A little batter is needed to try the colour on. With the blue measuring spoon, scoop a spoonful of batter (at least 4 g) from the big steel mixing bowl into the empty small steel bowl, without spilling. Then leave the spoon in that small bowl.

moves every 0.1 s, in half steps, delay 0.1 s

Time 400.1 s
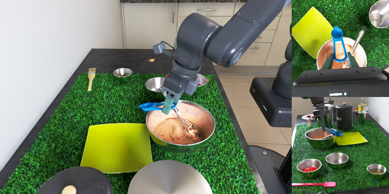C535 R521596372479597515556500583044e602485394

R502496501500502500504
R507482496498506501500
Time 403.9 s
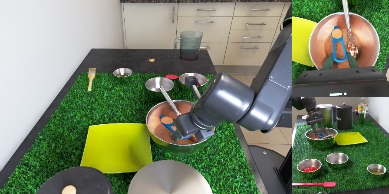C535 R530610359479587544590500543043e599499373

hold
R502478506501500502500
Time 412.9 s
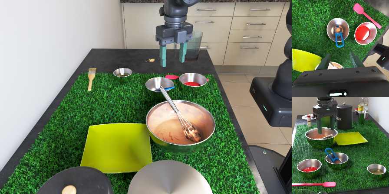C535 R527582417500600500590500543064e607477419

hold
hold
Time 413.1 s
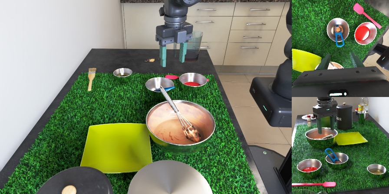C535 R527582417500600500590500543064e607477419

hold
hold
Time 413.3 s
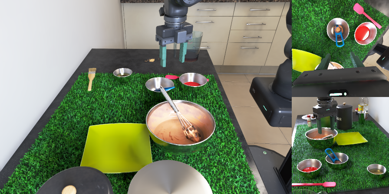C535 R527582417500600500590500543064e607477419

hold
hold
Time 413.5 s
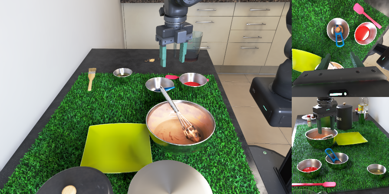C535 R527582417500600500590500543064e607477419

hold
hold
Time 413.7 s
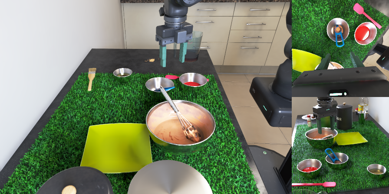C535 R527582417500600500590500543064e607477419

hold
hold
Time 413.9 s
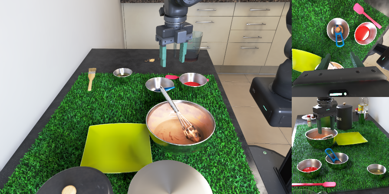C535 R527582417500600500590500543064e607477419

hold
hold
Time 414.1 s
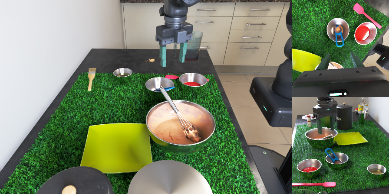C535 R527582417500600500590500543064e607477419

hold
hold
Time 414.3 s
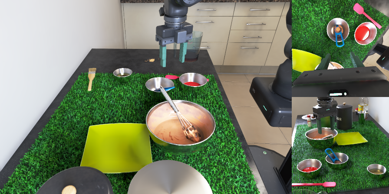C535 R527582417500600500590500543064e607477419

hold
hold
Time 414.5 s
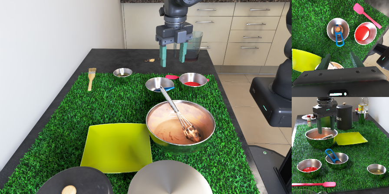C535 R527582417500600500590500543064e607477419

hold
hold
